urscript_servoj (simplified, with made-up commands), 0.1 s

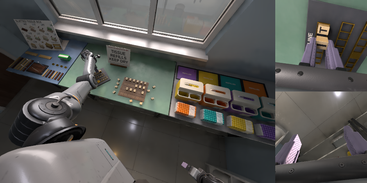R joints 8 71 -40 118 -71 -31 121, 280 -369 887, 0 0 -100, 0 100 0, 94. L joints 28 34 54 38 29 -80 77, 319 773 863, 0 0 -100, -22 -98 0, 23. Torso joints 542. Base. Head 45 66. Camera 202 42 1652, 29 29 -91, 71 -71 0
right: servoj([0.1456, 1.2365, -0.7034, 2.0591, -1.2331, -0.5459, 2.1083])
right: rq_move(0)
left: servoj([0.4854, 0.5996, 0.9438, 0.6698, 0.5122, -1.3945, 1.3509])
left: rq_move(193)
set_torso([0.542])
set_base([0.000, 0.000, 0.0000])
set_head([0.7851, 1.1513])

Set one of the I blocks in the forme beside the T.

left: servoj([0.4901, 0.6023, 0.9488, 0.6498, 0.5037, -1.3771, 1.3553])
left: rq_move(255)
set_base([0.000, 0.000, -0.0001])
set_head([0.7838, 1.1516])
